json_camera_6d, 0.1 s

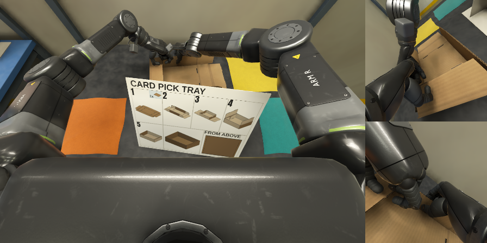R -30 -332 722, -22 32 92, -26 -93 26, 0, tips 15 41 124, 19 54 125, 5 51 125, -12 49 120, -27 50 109. L -99 -287 663, 3 39 92, -98 17 -4, 11, tips 17 -28 106, 18 -65 108, 7 -44 74, -10 -40 66, -21 -39 59. Base. Head 0 66. Camera 573, 0 -39 -92
{"right": {"position": [-0.030, -0.332, 0.722], "rotation": [-0.941, 0.184, -0.284, -0.261, -0.929, 0.262], "gripper": 0.000, "thumb": [0.015, 0.041, 0.124], "index": [0.019, 0.054, 0.125], "middle": [0.005, 0.051, 0.125], "ring": [-0.012, 0.049, 0.120], "little": [-0.027, 0.050, 0.109]}, "left": {"position": [-0.099, -0.287, 0.663], "rotation": [0.174, 0.906, -0.386, -0.984, 0.173, -0.036], "gripper": 0.011, "thumb": [0.017, -0.028, 0.106], "index": [0.018, -0.065, 0.108], "middle": [0.007, -0.044, 0.074], "ring": [-0.010, -0.040, 0.066], "little": [-0.021, -0.039, 0.059]}, "base": [0.000, 0.000, 0.000], "head": [0.001, 1.152]}

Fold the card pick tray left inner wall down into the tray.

{"right": {"position": [-0.028, -0.330, 0.727], "rotation": [-0.942, 0.183, -0.281, -0.259, -0.929, 0.265], "gripper": 0.000, "thumb": [0.010, 0.068, 0.111], "index": [0.019, 0.034, 0.115], "middle": [0.005, 0.044, 0.122], "ring": [-0.011, 0.044, 0.118], "little": [-0.027, 0.050, 0.108]}, "left": {"position": [-0.097, -0.293, 0.659], "rotation": [0.172, 0.906, -0.388, -0.975, 0.214, 0.067], "gripper": 0.011, "thumb": [0.017, -0.028, 0.107], "index": [0.018, -0.064, 0.108], "middle": [0.006, -0.044, 0.074], "ring": [-0.010, -0.041, 0.066], "little": [-0.021, -0.039, 0.059]}, "base": [0.000, 0.000, 0.000], "head": [0.001, 1.151]}
